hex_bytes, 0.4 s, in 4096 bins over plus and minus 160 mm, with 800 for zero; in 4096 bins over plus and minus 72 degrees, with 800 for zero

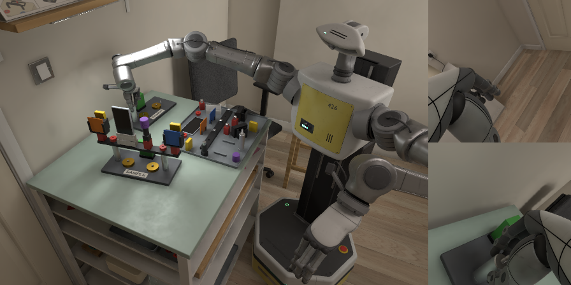R -395 772 1290, 0 100 0, -2 0 100, 21, tips 15 31 134, 27 67 135, 6 68 135, -11 44 62. L 230 639 407, 0 100 0, 79 0 61, 104, tips 9 10 133, 25 -112 135, 6 -113 135, -11 -113 131. Base. Camera 872, 0 61 79, 100 0 0

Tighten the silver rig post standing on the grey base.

7F880B7F780880340CB427F27B28067FF8528017FF8518078007F782F80180E7F8800800800000800800800800800800800800800800800800800800800
